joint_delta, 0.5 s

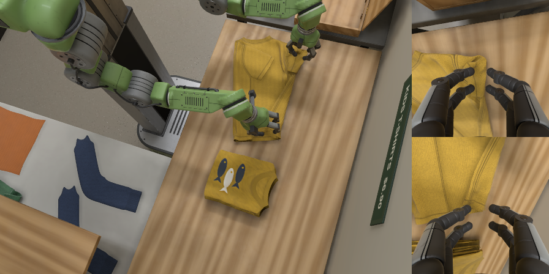R joints -5 -23 61 64 35 -96 14, 540 -135 881, 35 13 -93, 87 32 37, 31, tips 19 -24 147, 18 23 147, -18 24 147, -18 -24 146. L joints -1 20 17 65 134 128 -55, 573 191 859, -1 0 -100, 99 -17 -1, 21, tips 18 19 147, 18 -18 147, -18 -18 146, -18 18 146. Torso joints 770. Base. Camera 657 -511 2052, -25 23 -94, 93 33 -17

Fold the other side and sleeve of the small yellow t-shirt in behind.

R500500500500500500500499t500500500i500500500m500500500r500500500 L493477517521484526491501t500500500m500500500r500500500 B500500500
